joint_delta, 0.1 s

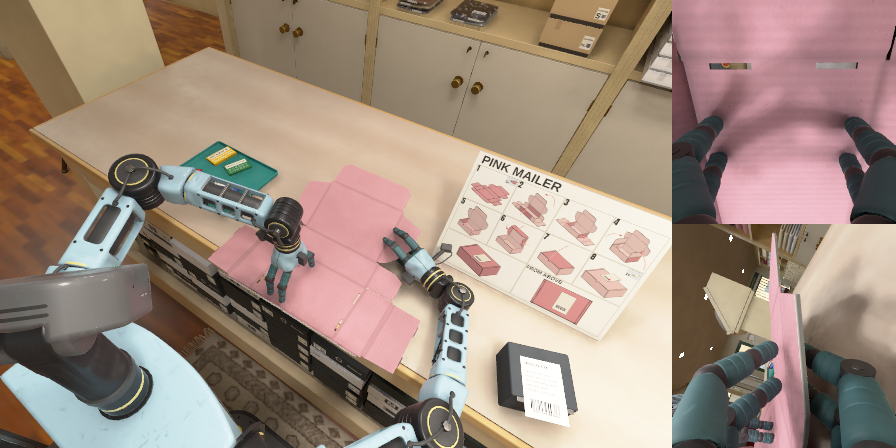R joints 62 34 -64 53 -18 54 -122, 666 -108 962, 36 93 2, 37 -13 -92, 7, tips 19 -12 130, 19 11 130, -19 12 130, -19 -10 129. L joints 108 26 -106 100 -75 80 72, 446 56 915, 0 0 -100, 100 1 0, 105, tips 19 61 131, 19 -61 131, -19 -62 131, -19 61 131. Torso joints 617. Base. Camera 78 -310 1701, 55 36 -75, 56 -83 2

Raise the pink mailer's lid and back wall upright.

R520457528420496605410512t500495502i500509503m500507503r500493503 L495497495500496496499501t500500500i500498500m500500499r500499500 B500500500
